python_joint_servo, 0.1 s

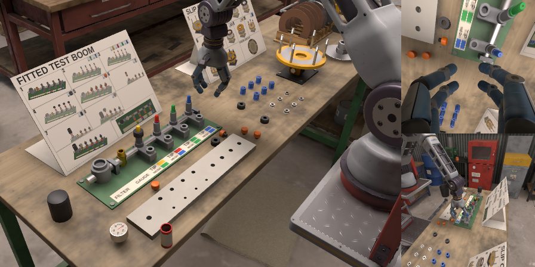R joints 14 45 97 1 38 -32, 803 -142 932, 0 1 -100, 95 30 0, 37, tips 18 -26 146, 18 26 147, -18 26 147, -18 -26 147. Torso joints 504. Base. Camera 162 734 1576, 48 -63 -61, -78 -63 3
arm.servo_j([0.246, 0.788, 1.690, 0.011, 0.670, -0.558])
arm.gripper.move(0.037)
arm.move_thumb(0.018, -0.026, 0.146)
arm.move_index(0.018, 0.026, 0.147)
arm.move_middle(-0.018, 0.026, 0.147)
arm.move_ring(-0.018, -0.026, 0.147)
torso.move(0.504)
base.move(0.000, 0.000, 0.000)

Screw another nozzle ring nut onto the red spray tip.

arm.servo_j([0.322, 0.847, 1.654, 0.005, 0.649, -1.040])
arm.move_middle(-0.018, 0.026, 0.146)
arm.move_ring(-0.018, -0.025, 0.147)
